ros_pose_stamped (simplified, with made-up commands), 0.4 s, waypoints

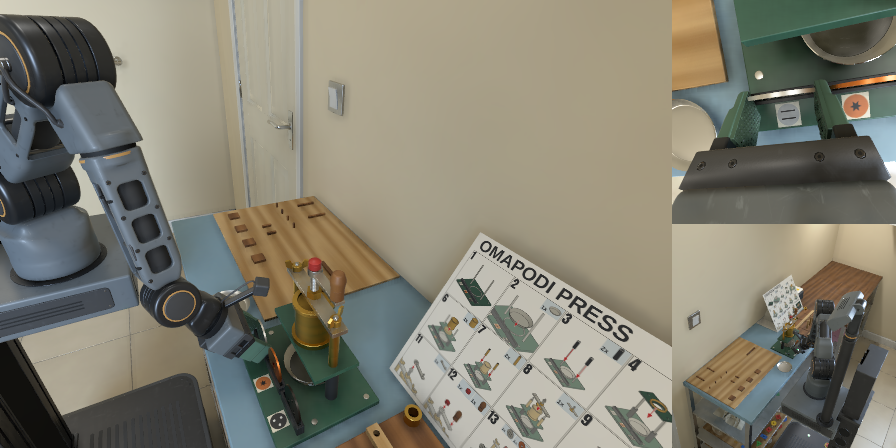R 361 -292 40, 64 0 -77, -1 -100 0, 59. Base. Camera 251 -761 557, 44 75 -49, 88 -48 5
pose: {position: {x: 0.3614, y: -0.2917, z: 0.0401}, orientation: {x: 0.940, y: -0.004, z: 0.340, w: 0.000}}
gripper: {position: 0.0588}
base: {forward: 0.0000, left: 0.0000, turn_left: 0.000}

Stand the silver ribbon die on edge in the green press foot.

pose: {position: {x: 0.3613, y: -0.2916, z: 0.0403}, orientation: {x: 0.940, y: -0.003, z: 0.340, w: 0.000}}
gripper: {position: 0.0738}
